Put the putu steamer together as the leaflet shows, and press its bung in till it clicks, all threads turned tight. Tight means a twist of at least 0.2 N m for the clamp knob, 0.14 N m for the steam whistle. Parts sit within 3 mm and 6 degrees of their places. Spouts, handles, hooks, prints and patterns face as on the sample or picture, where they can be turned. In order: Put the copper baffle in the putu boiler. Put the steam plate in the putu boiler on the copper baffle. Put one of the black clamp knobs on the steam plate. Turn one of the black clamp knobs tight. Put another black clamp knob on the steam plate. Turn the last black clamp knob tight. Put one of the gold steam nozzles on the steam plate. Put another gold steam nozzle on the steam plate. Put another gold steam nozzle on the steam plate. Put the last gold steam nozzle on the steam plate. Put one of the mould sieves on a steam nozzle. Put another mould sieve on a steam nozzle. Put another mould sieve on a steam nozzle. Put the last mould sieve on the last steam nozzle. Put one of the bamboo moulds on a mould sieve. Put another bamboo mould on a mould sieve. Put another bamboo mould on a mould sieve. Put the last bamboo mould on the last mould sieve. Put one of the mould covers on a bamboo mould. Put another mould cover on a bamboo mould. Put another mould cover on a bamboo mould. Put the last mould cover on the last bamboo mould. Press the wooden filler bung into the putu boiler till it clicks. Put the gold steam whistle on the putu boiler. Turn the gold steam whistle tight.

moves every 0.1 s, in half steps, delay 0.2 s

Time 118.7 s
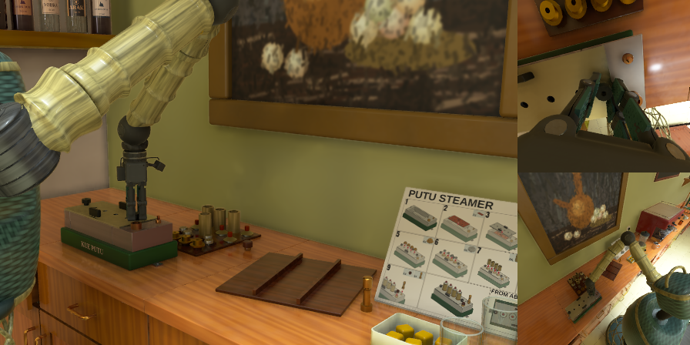C510 R416598629500600500529500404023e475462558

R498500501500476500514
R498498501500452500500e519522499
R498498501500428500500e530534496
R500500500500408500500e537542494
R500500500500398500500e540544492
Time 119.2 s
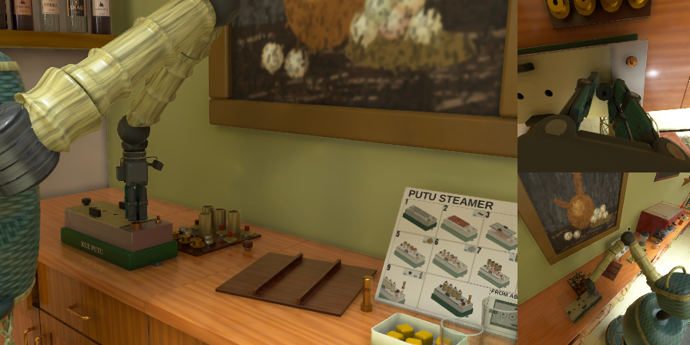C510 R416598629500600500546500411036e477464558

R500500500500396500500e535544493
R500502500500398500500e531540494
R500500500500396500500e528538495
R500500500500398500500e526536495
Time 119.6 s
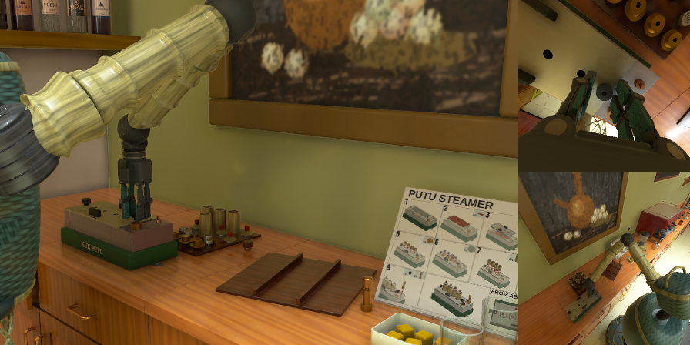C510 R416598629500600500593500464037e485474557

R500502500500398500500
R498500499500398500500e520532495
R498500499502398501500
R500500500502398501500e521532493
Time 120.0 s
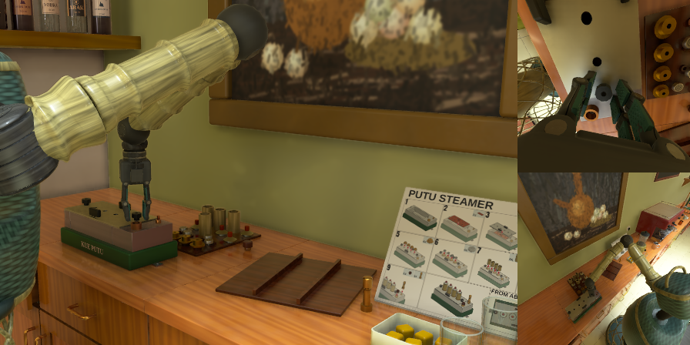C510 R416598629500600500591500541037e490481556

R500500500500396500500
R500500500500396500500e516530496
R500500500500398500500e516530496
R500500500500398500500e516530496
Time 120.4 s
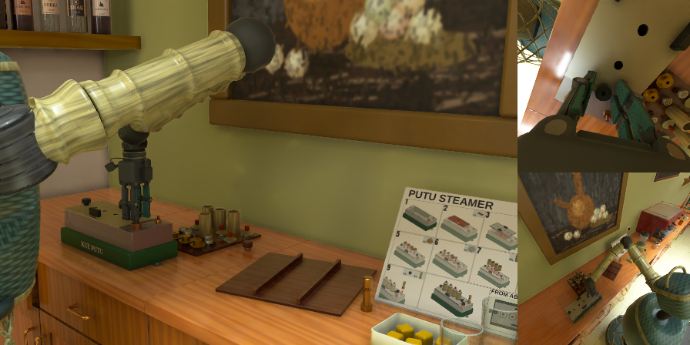C510 R416598629500600500545500589037e494488555

R500500500500398500500
R498502499500396500500e511524497
R498500501500396500500
R500500500500396500500e511524497
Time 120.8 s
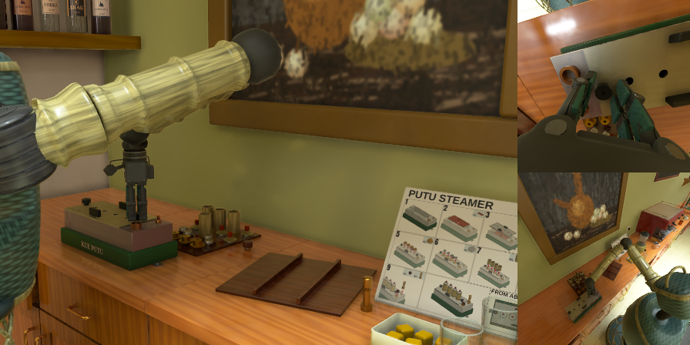C510 R416598629501600500461500592037e497493554

R500500500500398500500
R500500500499398502500e509522496
R500498500499398502500e510520494
R500500500500398500500e509520496
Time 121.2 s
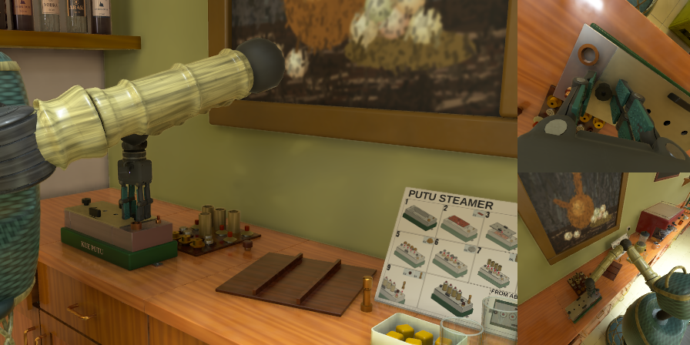C510 R416598629501600500407501538037e499498554

R498500499502400501500
R498500499500418500500e504514499
R500500500500446500481
R500500500500490500500
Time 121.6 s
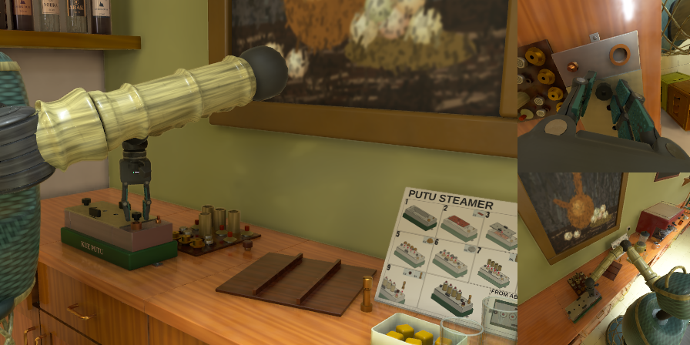C510 R416598629500600500407500463037e501502553

R500500500500534500500e498496501
R498500499500570500500e498494501
R500500500500594500500
R498500499500602500500e493482502
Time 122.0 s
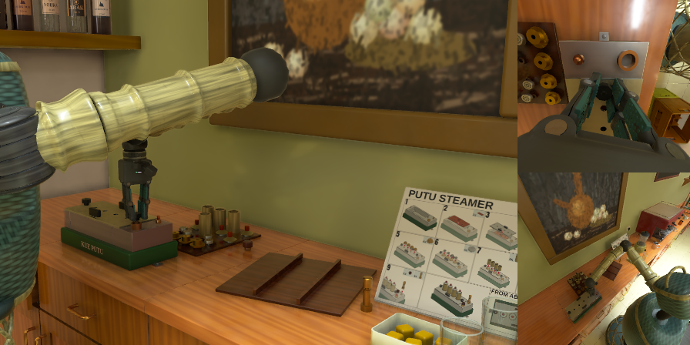C510 R416598629500600500415500448022e501503553

R498500499500602500500e493486502
R498500499498602499500e493484504
R498500499498604499500e491480504
R498500501500602500500e491480504
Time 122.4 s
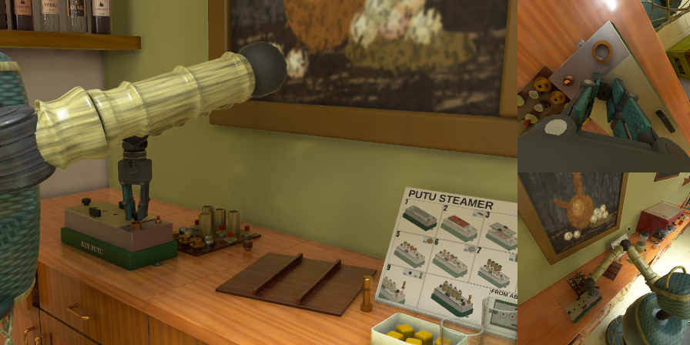C510 R416598629500600500403500524022e500499553

R498500501500598500500
R498500501500574500500e493484502
R498500501498548499500
R498500501500536500500
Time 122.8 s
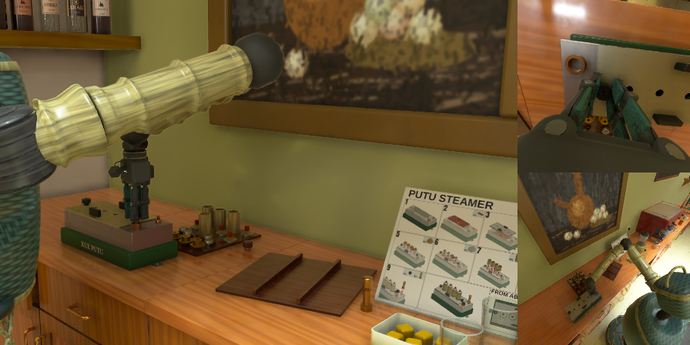C510 R416598629500600500446500584022e498495554

R498500501500534500500e495494503
R498500501500534500500
R498500501500538500500
R498500501500562500500e493488504
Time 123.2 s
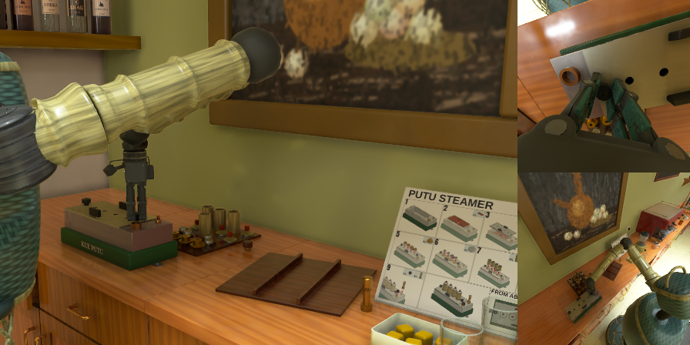C510 R416598629500600500476500597022e497493554

R498500501500588500500e491484504
R498500501498600499500e486478506
R498500501498604499500e484474506
R498500501500602500500e484472504
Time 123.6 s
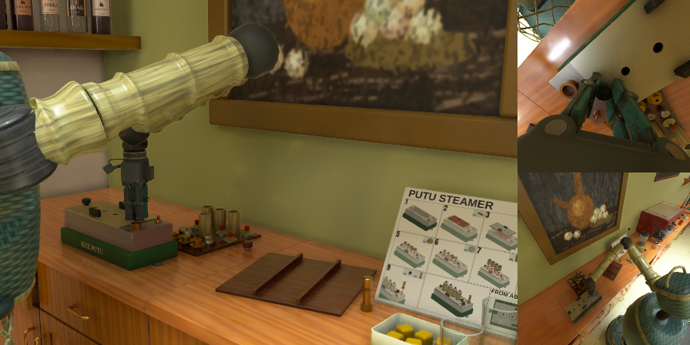C510 R416598629500600500523500597022e495490554

R498500501500602500500
R498500501500604500500e479470507
R498500501500604500500
R498500501500602500500e478468506
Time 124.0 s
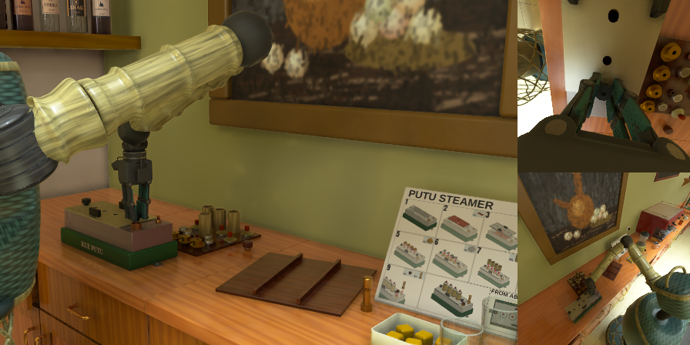C510 R416598628500600500584500554022e492483555

R498500501498598499500
R498500501500574500500e482476503
R498500501500548500500
R498500501500538500500
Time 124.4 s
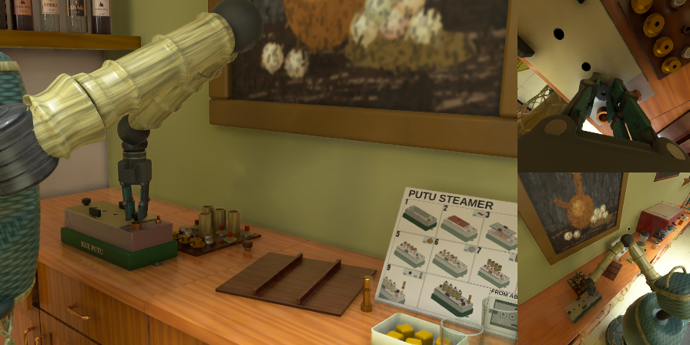C510 R416598628500600500598500480022e487476556

R498500501500534500500
R498500501500534500500e493492502
R498500501500538500500
R498500501500562500500e478478506
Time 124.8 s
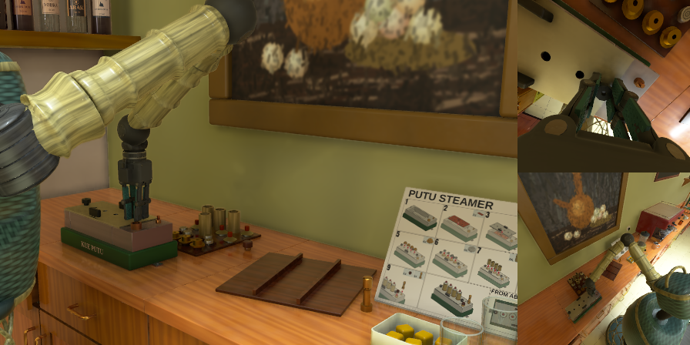C510 R416598628500600500586500450022e484472557

R498502501500584500500
R498502501500578500500e469468508
R498502501498558499500
R498502501500532500500
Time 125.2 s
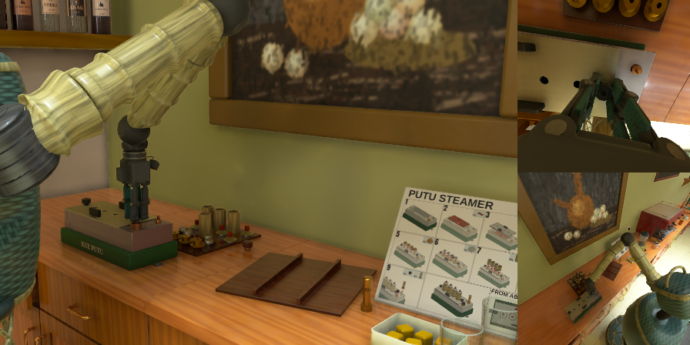C510 R416598628500600500555500417022e479467558

hold
hold
R500500500500500500500
hold
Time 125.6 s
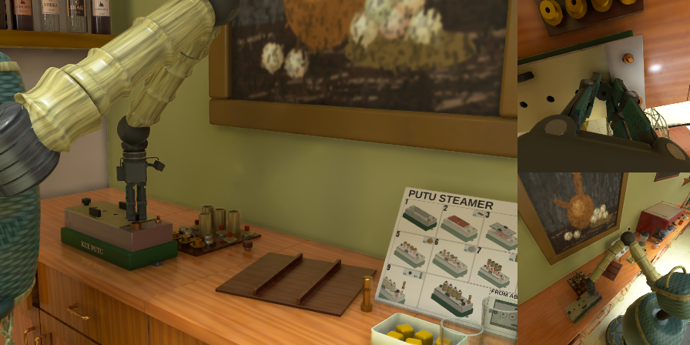C510 R416598629501600500530500405022e475463558

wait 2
R498500501500478500514
R498500501500452500500e521524498
R498502501500426500500
R500500500500408500500e537542494
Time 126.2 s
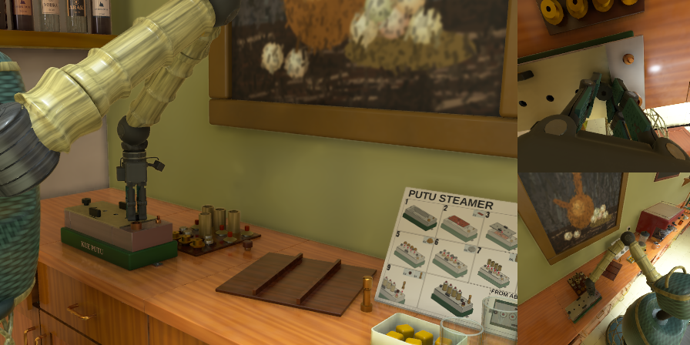C510 R416598629501600500536500407023e476464558

R500500500500398500500
R500500500500396500500e536542491
R500500500500398500500
R500500500500398500500e529538493
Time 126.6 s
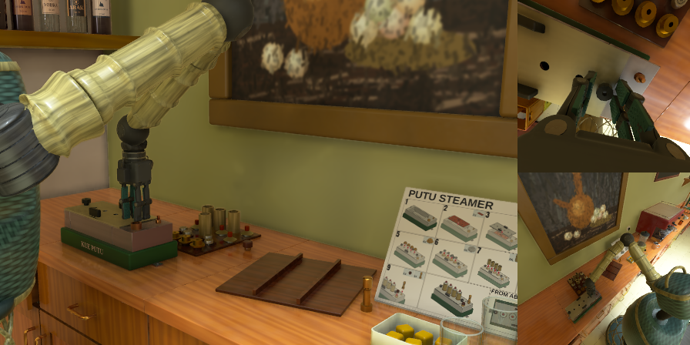C510 R416598629501600500585500448036e483472557

R500500500500398500500
R500502500499398502500e524536494
R498500501500398500500e524536494
R500500500500398500500
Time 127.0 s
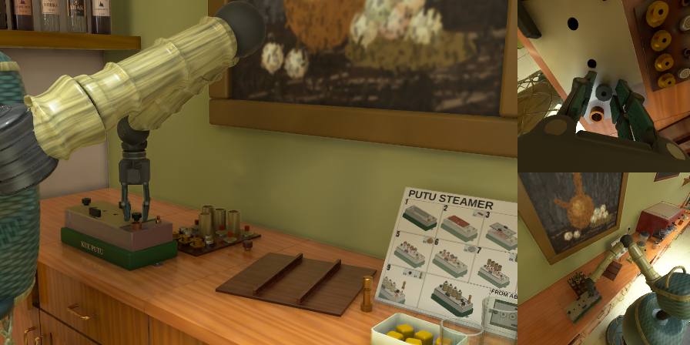C510 R416598629501600500598499522036e489480556

R500500500500396500500e518528495
R498500499500398500500e518530495
R498500499500398500500
R500500500500398500500e513526497
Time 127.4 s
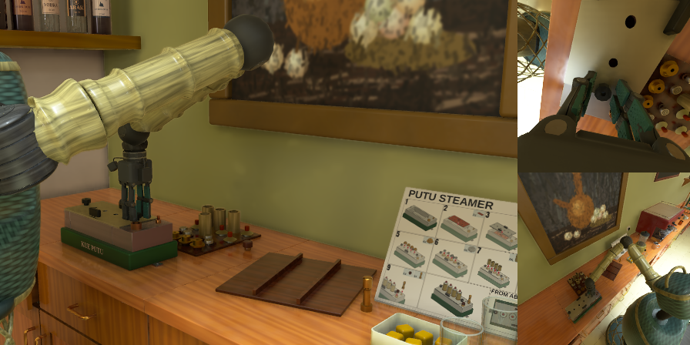C510 R416598629500600500554500584036e494487555

R500500500500398500500
R500500500501396502500e514526494
R500500500499396502500e514528495
R500500500500398500500e511524497
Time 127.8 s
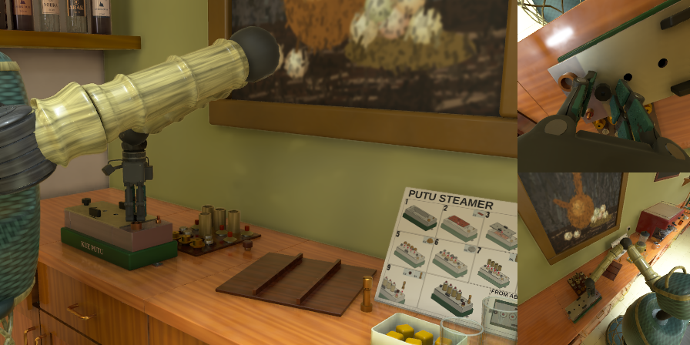C510 R416598629501600500480500598036e496492554

R500500500502398501500e509522496
R498500499500396500500e509520496
R500500500500398500500
R500500500500398500500e509518496
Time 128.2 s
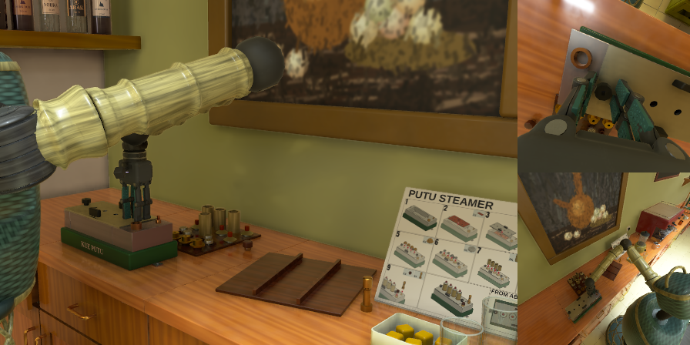C510 R416598629500600500416500555036e499498553

R500500500500396500500
R500500500500402500500e507518498
R498500501500420500500
R498500499500446500482
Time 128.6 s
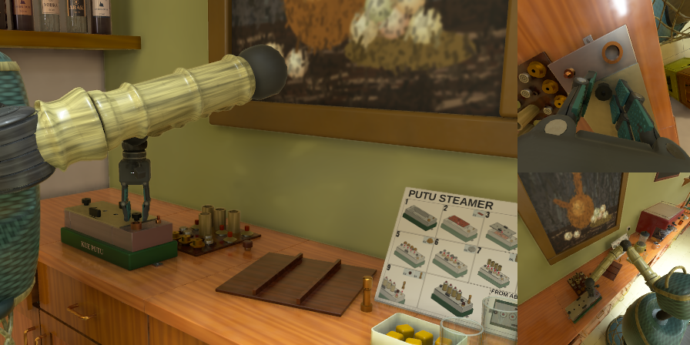C510 R416598629501600500401500490036e501501553

R500500500500490500500e502504499
R500500500500534500500e502502499
R500500500500570500500
R498500499500592500500e496486501
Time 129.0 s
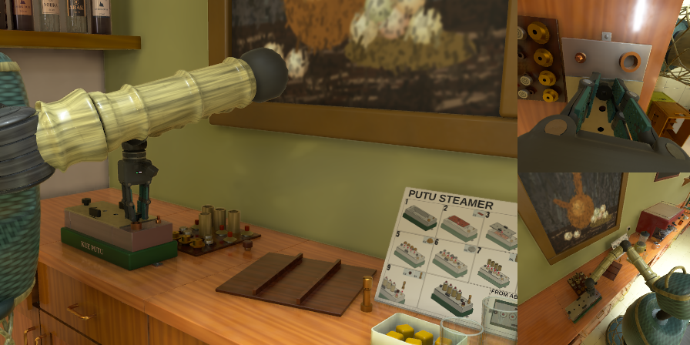C510 R416598629501600500417501445023e501503553

R498500499500602500500
R498500499500604500500e493484502
R498500499500602500500
R498500501500602500500e493482502
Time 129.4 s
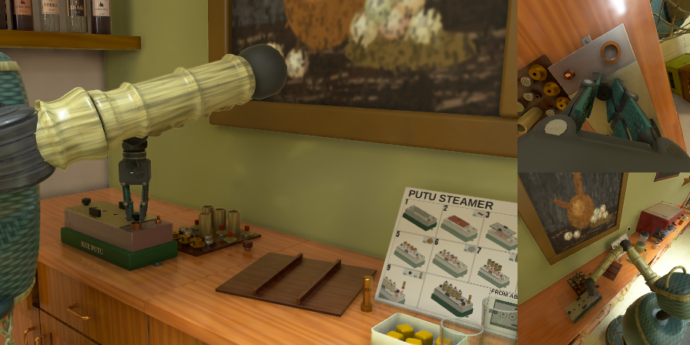C510 R416598629501600500400501505022e500500553

R498500501500604500500e493484502
R498500501500604500500e491482504
R498500501500602500500e491478502
R498500501500602500500e489478503
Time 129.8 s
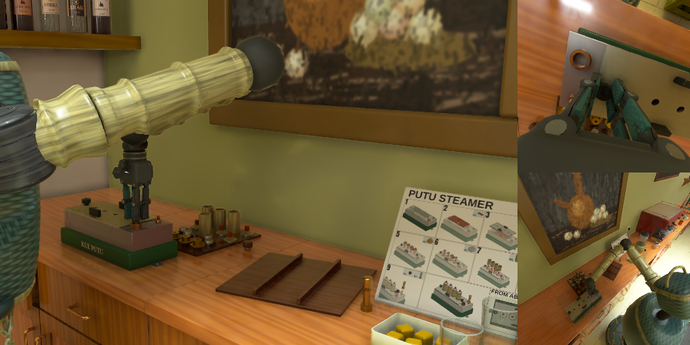C510 R416598629500600500425500567022e499496554

R498500501498604499500e488476505
R498500501498604499500e486476506
R498500501498604499500e483474508
R498500501498602499500e484472506
